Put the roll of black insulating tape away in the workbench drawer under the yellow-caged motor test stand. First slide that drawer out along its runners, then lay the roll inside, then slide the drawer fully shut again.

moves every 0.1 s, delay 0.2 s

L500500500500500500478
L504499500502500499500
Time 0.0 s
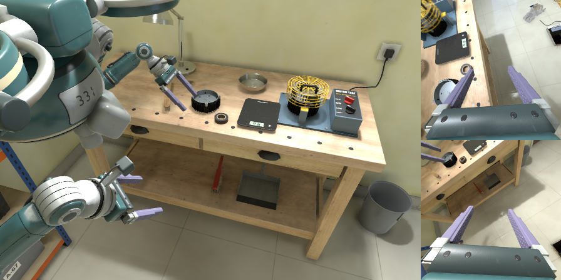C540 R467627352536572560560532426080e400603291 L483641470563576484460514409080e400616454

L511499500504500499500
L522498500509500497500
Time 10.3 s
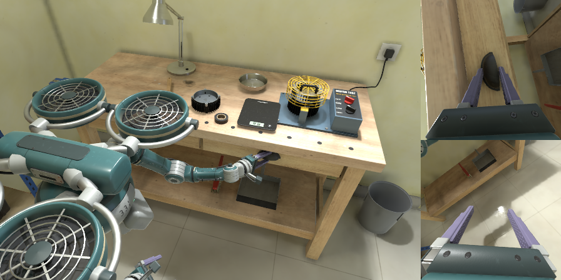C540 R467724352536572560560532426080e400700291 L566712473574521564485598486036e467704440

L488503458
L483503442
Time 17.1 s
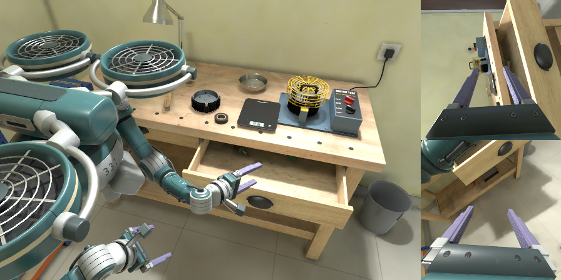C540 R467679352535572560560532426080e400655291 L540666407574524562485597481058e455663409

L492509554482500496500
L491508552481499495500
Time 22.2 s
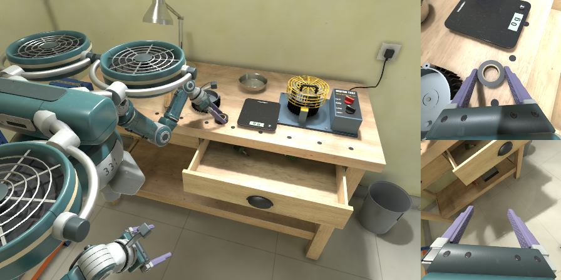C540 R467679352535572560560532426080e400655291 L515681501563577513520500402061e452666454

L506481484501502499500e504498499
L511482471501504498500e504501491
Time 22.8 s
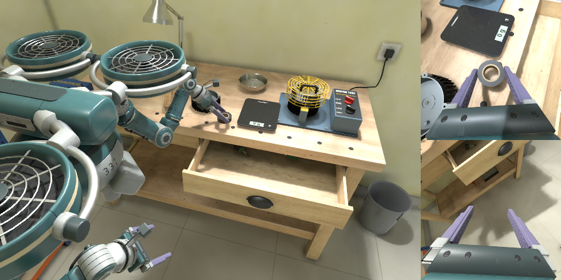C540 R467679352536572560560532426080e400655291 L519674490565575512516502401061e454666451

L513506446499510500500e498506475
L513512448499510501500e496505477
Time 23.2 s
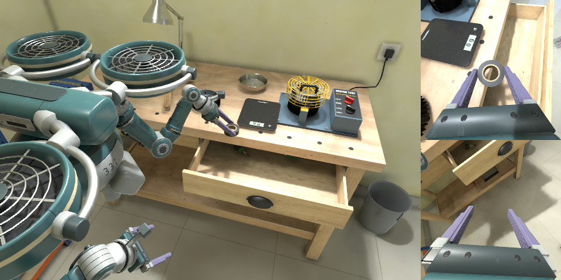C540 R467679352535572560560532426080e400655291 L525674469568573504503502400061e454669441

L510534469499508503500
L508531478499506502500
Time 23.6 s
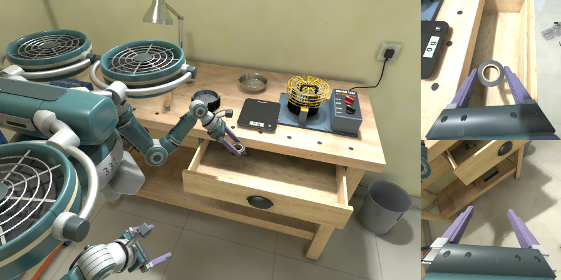C540 R467679352535572560560532426080e400655291 L530685452565576495491501400061e451671433

L502507497
L501502499
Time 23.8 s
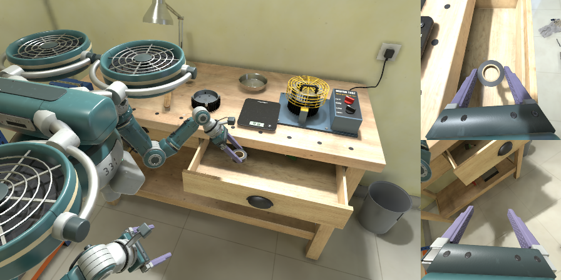C540 R467679352536572560560532426080e400655291 L532691449564576493488500401061e450672432

hold
hold
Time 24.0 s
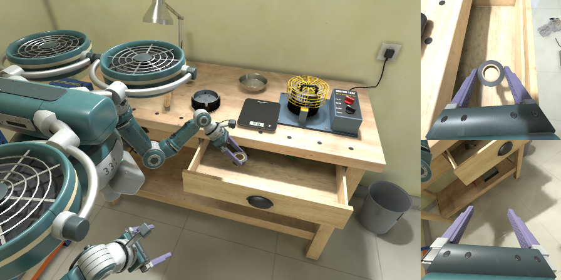C540 R467679352536572560560532426080e400655291 L532692448564577492487500401061e449672431

L500507501
L501516502
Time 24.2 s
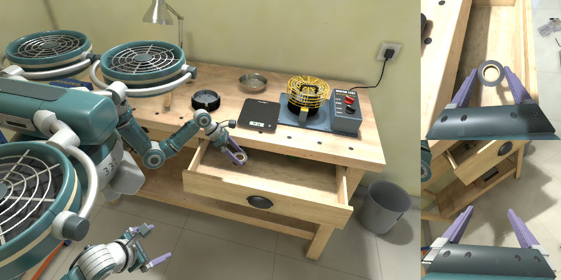C540 R467679352535572560560532426080e400655291 L532692448564577492487500401061e449672431

L501528504
L501538506e489505505
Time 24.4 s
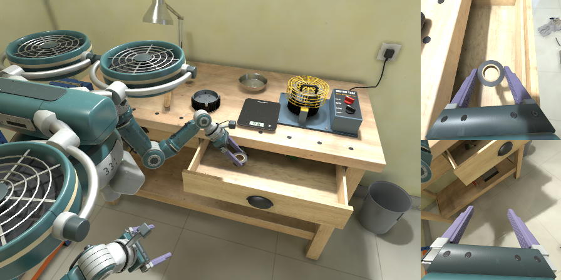C540 R467679352536572560560532426080e400655291 L532694448564577492487500401061e449672431

L501544507
L501543507
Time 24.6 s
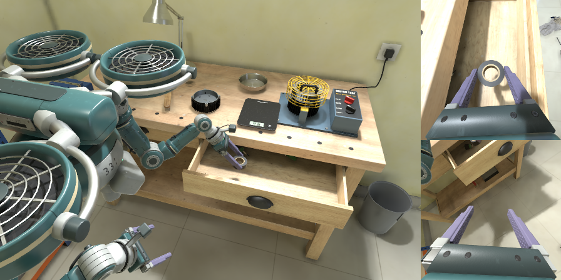C540 R467679352535572560560532426080e400655291 L533700449564577491487499401061e448672431

L501536506
L500528504
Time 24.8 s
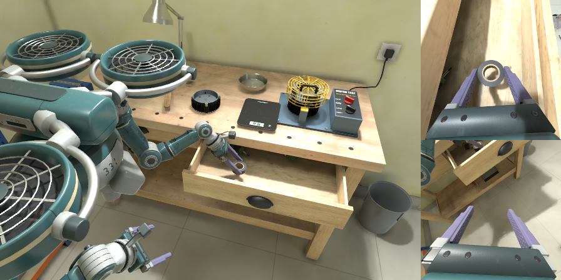C540 R467679352535572560560532426080e400655291 L533710450563577491487499401061e445673433

L500520503
L500513502
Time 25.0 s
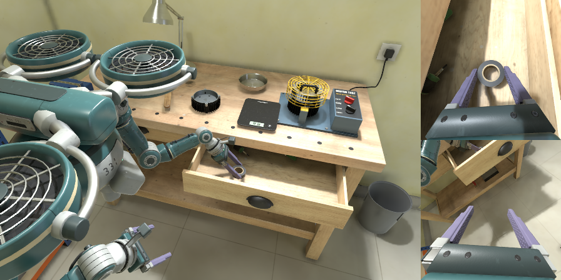C540 R467679352536572560560532426080e400655291 L533717452564577491487499401061e445674433

hold
hold
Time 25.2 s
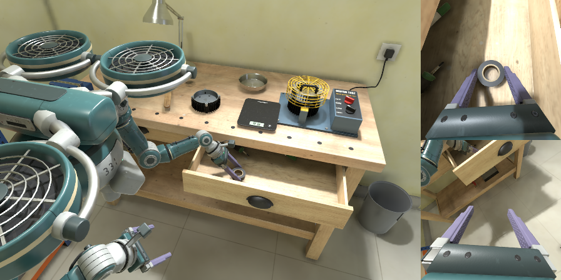C540 R467679352535572560560532426080e400655291 L533720452564577492487500401061e444674434

hold
L500501500500500500517
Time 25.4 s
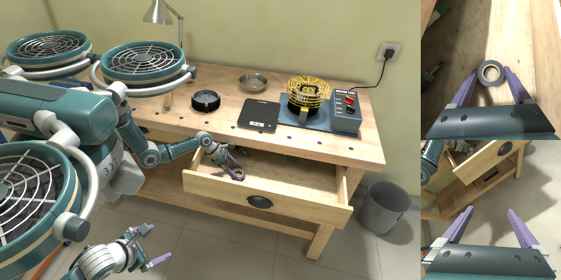C540 R467679352536572560560532426080e400655291 L533721452564577492487500401061e444674434

hold
hold
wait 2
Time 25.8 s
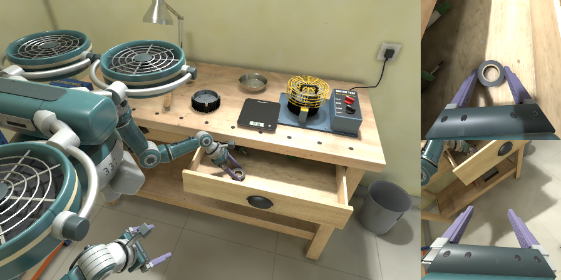C540 R467679352536572560560532426080e400655291 L533721452564576492487500401061e444674434

hold
L500498499
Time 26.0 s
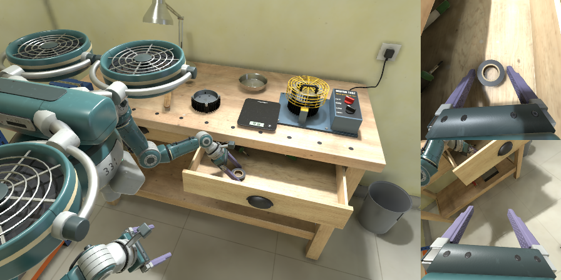C540 R467679352535572560560532426080e400655291 L533721452564577492487500401078e444674434

L500491498
L499481497
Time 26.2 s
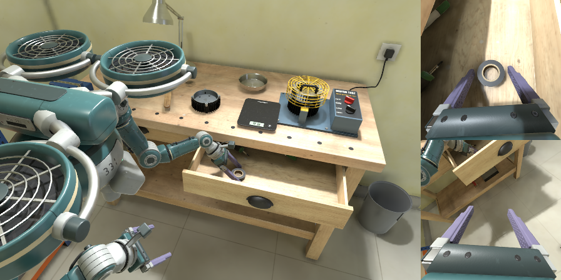C540 R467679352535572560560532426080e400655291 L533721452564577492487500401078e444674434

L499464495
L498451492e505498497
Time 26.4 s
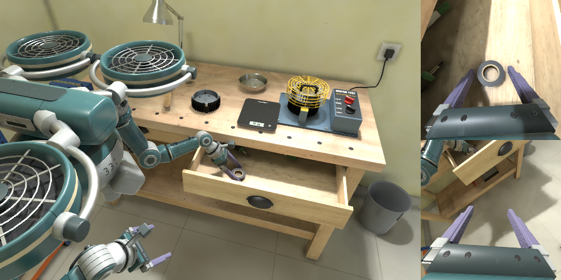C540 R467679352535572560560532426080e400655291 L533719452564577492488500401078e444674433

L497445487502502501500e507497497
L495448482505504501500
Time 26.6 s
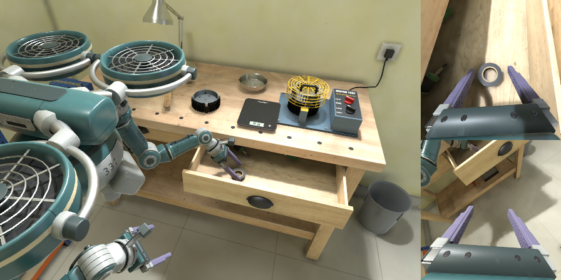C540 R467679352535572560560532426080e400655291 L533714451564577492488500401078e444674432

L493457472509508501500
L490469464513511501500
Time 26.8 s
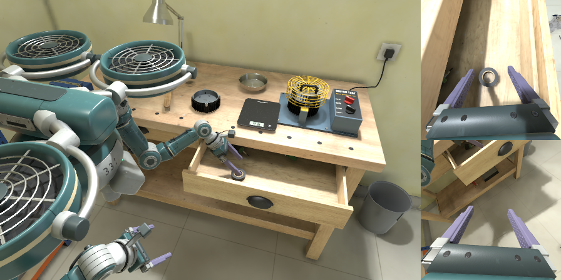C540 R467679352535572560560532426080e400655291 L532703449564577492487501401078e446673432

L488480460515513501500
L486488460516514501500
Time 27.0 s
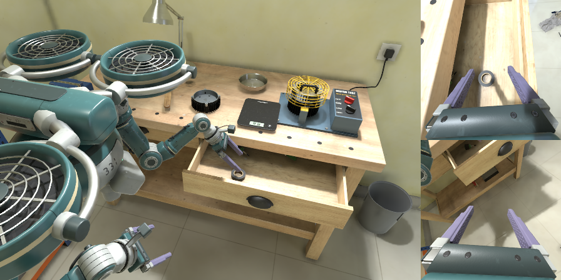C540 R467679352536572560560532426080e400655291 L531693444563578494482507402078e447673430

L486496461516514501500e490503491
L485502462516513501500e488503493
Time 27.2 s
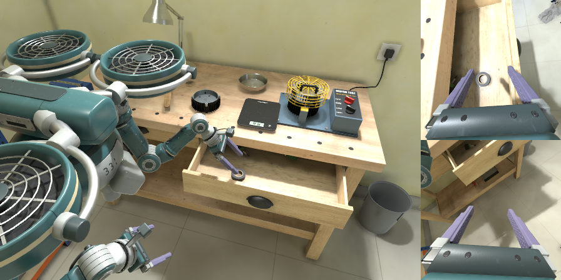C540 R467679352535572560560532426080e400655291 L529689436562578497474517405078e447673427

L484508464516512501500e485504494
L483514465517512501500
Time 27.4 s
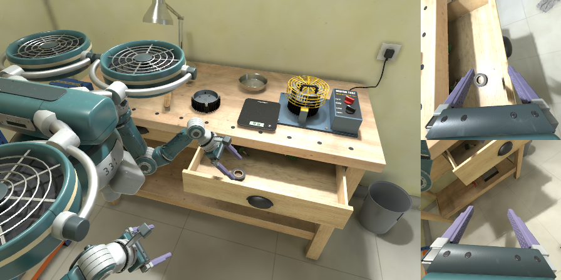C540 R467679352535572560560532426080e400655291 L526687428561579500465527411078e445673425

L483519468517512501500
L483524472516512501500
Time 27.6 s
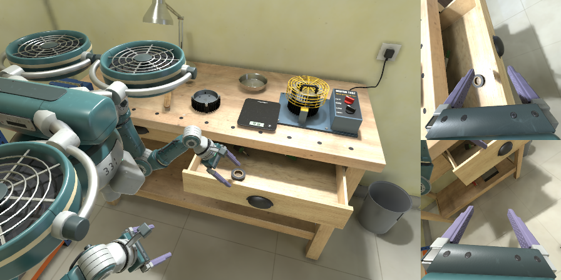C540 R467679352535572560560532426080e400655291 L522689419561579506456540420078e440674422

L483531478516512501500
L483539484517512501500e481504508
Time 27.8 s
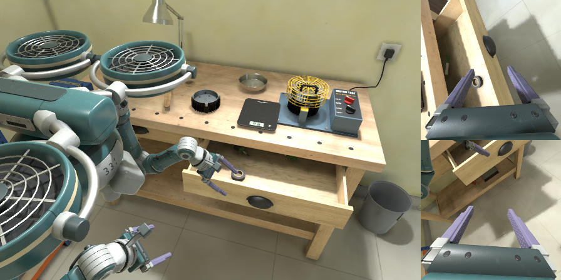C540 R467679352535572560560532426080e400655291 L519693412561579510449549429078e436675421

L483546492517511501500e483504512
L484551500517510502500e486503513
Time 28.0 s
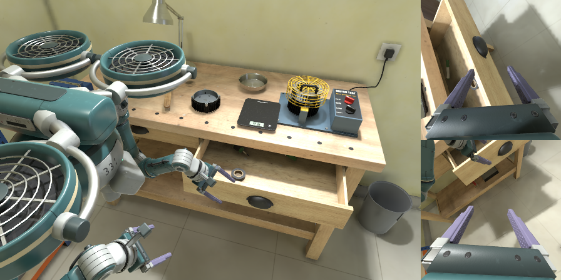C540 R467679352535572560560532426080e400655291 L516698409561578513445554437078e434675422

L486551507515508502500e490503512
L490546514512507502500
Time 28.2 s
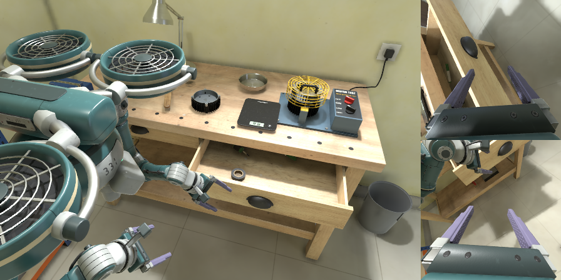C540 R467679352535572560560532426080e400655291 L513707407562577518440561449078e430676424

L497531521507504501500
L504517527504502501500
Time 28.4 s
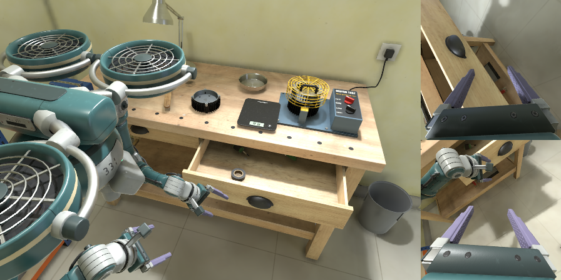C540 R467679352535572560560532426080e400655291 L510718408562575524436565459078e428677426

L511507536504499500500
L514503544505497499500
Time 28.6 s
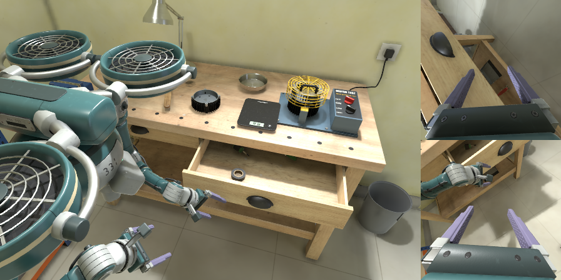C540 R467679352535572560560532426080e400655291 L509725412562574526434567466078e427677429

L518502555508494498500e510498521
L519502559509494499500e513497520
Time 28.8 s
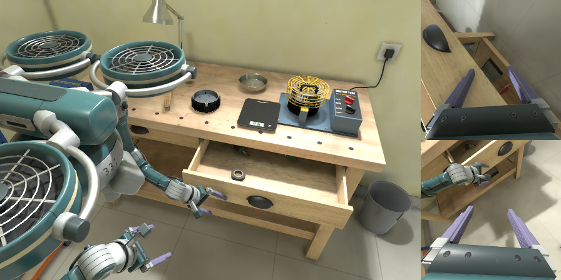C540 R467679351535572560560532426080e400655291 L511727419562573528434568468077e428677434

L517501556508494499500e513497518
L516501552508494499500e513497515
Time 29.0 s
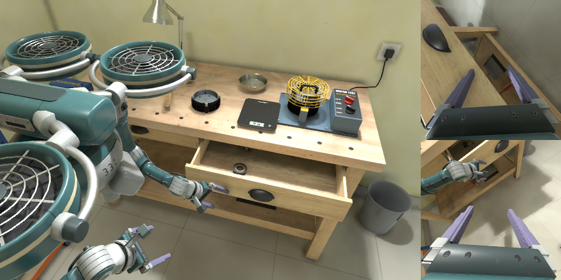C540 R467679352535572560560532426080e400655291 L513727427562571533436570469078e429677436

L515501552509494499500e514496513
L516500553509494500500e516495512
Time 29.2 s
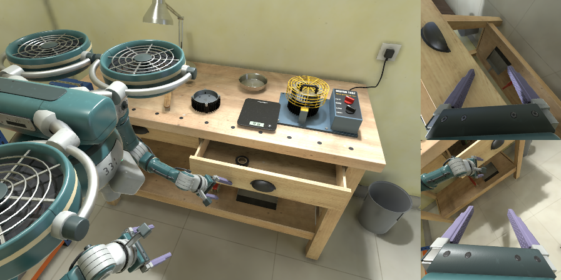C540 R467679352536572560560532426080e400655291 L518728441561568541438573472078e433676442

L515500554509494500500e518494511
L515500553509493501500e520493509
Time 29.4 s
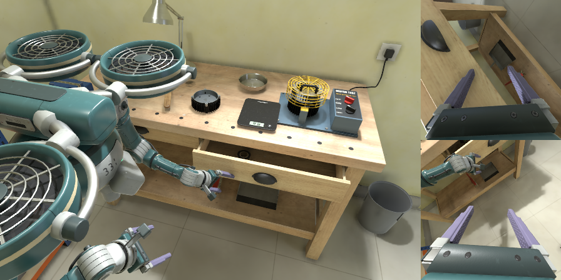C540 R467679352536572560560532426080e400655291 L521728451560565547439575474078e436675444

L514499550509494501500e521492507
L513499545508495501500
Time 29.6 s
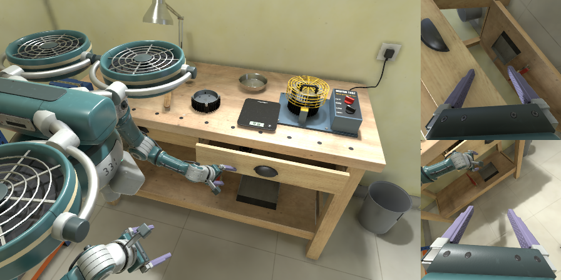C540 R467679352536572560560532426080e400655291 L523728459558563551439576476078e438674445

L510499534505496500500
L507499524
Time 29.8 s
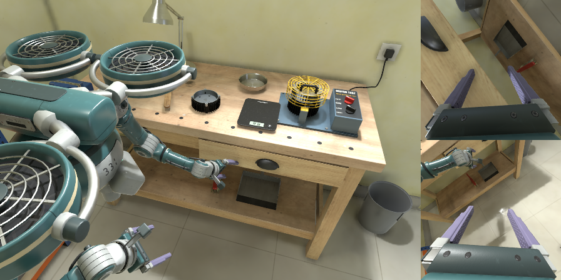C540 R467679352536572560560532426080e400655291 L526728469555560558439576478078e442673447

L505499516
L503500511
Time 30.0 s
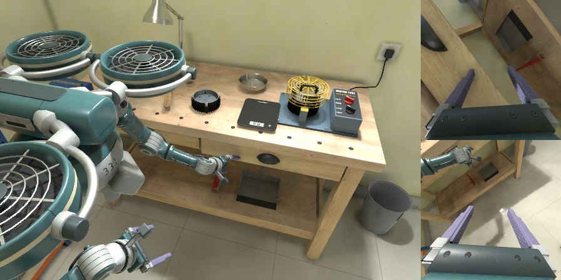C540 R467679352536572560560532426080e400655291 L528728477553558562440577480078e445671448

L502500505
hold
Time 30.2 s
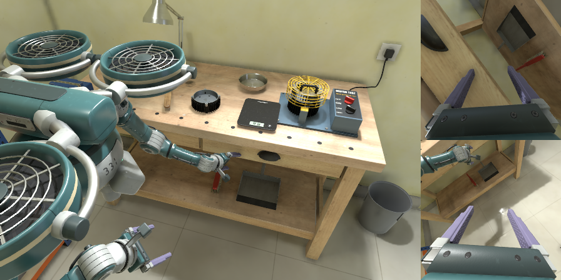C540 R467679352536572560560532426080e400655291 L529728480553558562440577479078e447670449

hold
hold
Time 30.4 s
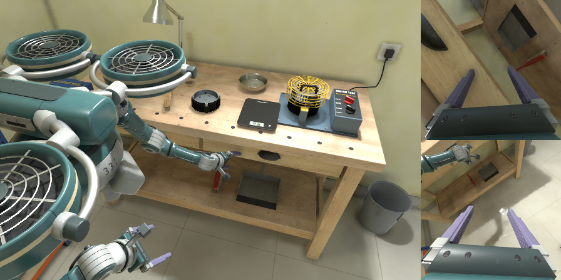C540 R467679352535572560560532426080e400655291 L529728481553558562440577479078e447670449

hold
hold
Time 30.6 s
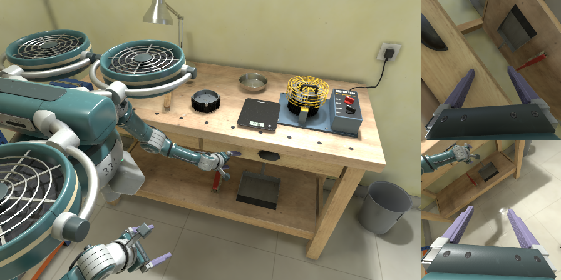C540 R467679352535572560560532426080e400655291 L529728481553558562440577479078e447670449

hold
hold
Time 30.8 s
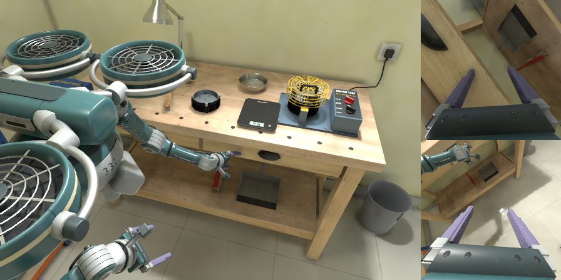C540 R467679352535572560560532426080e400655291 L529728481553557562440577479078e447670449

hold
hold
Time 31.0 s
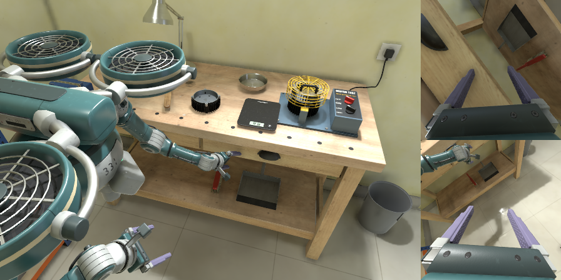C540 R467679352535572560560532426080e400655291 L529728481553557562440577479078e447670449

hold
L498499493
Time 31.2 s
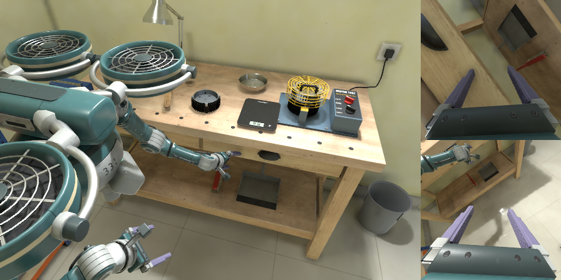C540 R467679352535572560560532426080e400655291 L529728481553557562440577479078e447670449

L495497482
L489494465
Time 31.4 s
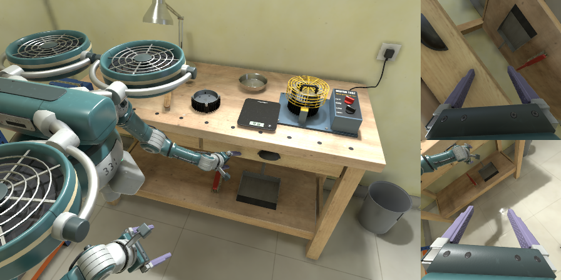C540 R467679352535572560560532426080e400655291 L529728481553557562440578479078e447670449

L486492453
L485491451e489508482
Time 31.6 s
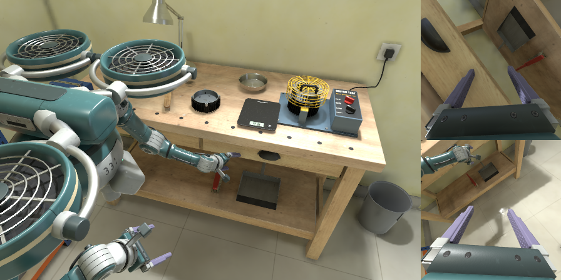C540 R467679352535572560560532426080e400655291 L527727475553558562440577479078e444672447

L488492458
L491494471
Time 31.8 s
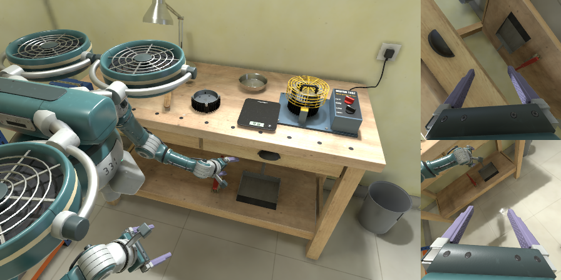C540 R467679352535572560560532426080e400655291 L525725467553558562440577479078e443673445

L494496481
L497498491
